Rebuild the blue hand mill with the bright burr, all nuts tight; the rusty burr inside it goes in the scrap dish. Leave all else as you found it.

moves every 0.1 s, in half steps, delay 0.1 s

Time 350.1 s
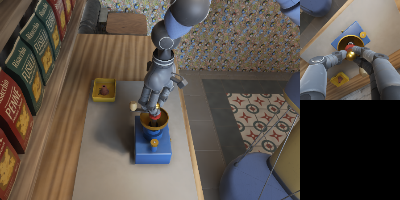C546 R515652391500600500433500426013t500481676i515515677m485518677e555541490

R500494498500536500500e496506498
R500494498500528500500
R500494498500518502500
R500494498500514502500
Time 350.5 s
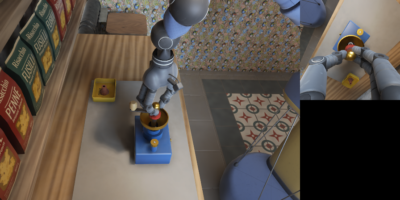C546 R515652391501600500416500446013t500481675i515515677m485519677e554542490

R500494498500514500500
R502498498500498500500
hold
R502496500
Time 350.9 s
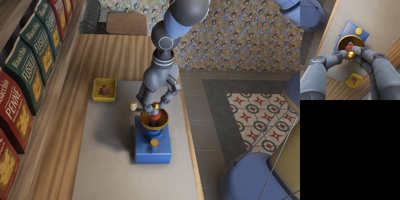C546 R515652391500600500413500450013t500481675i515514677m485519677e554543490

Ri500473486m500467483
hold
Rt500531484i500479491m500475489
Rt500511496i500493497m500491497
Rt500499500i500501500m500501500
Rt500498500i500502500m500502500
R502494500t500497500i500502500m500502500
R502478498t500497500i500503500m500503500
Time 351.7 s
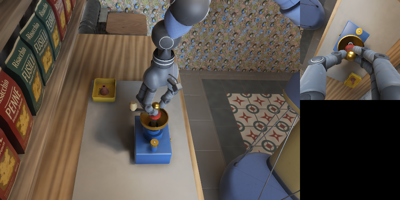C546 R515652391500600500414500449018t500479676i515517677m485521678e554543490

R504458499t500495500i500507500m500504500e519466490
R504436499i500508500m500503500e534440486
R504420499i500505500e536442488
R504416499e529456492
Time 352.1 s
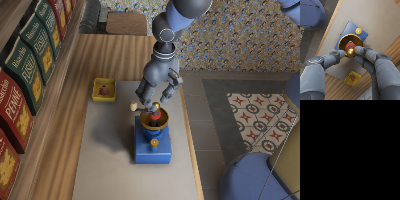C546 R515644391500600500414500448028t500474676i515524678m485525678e559536489

R502422498e532454488
R500438498e534450482
R502456498e526464485
R504478500
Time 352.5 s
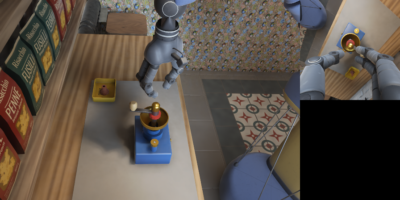C546 R515628391500600500414500448030t500473676i515526678m485525678e568523487

hold
R502498500
hold
hold
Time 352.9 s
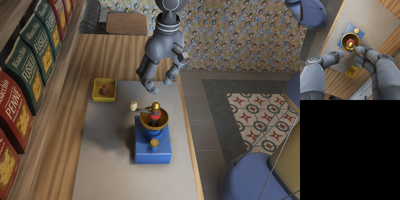C546 R515626391500600500414500448030t500473676i515526678m485525678e568522487

hold
R504498497
R504498497
hold
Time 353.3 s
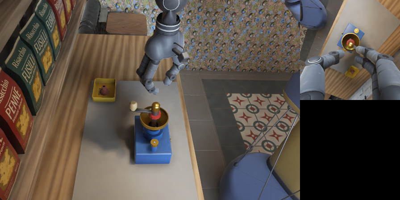C546 R515626391500600500414500448030t500473676i515526678m485525678e568522487

hold
hold
hold
hold
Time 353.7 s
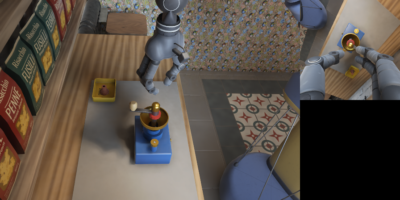C546 R515626391500600500414500448030t500473676i515526678m485525678e568522487

hold
hold
hold
hold
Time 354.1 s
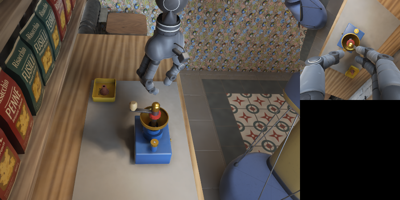C546 R515626391500600500414500448030t500473676i515526678m485525678e568522487

done
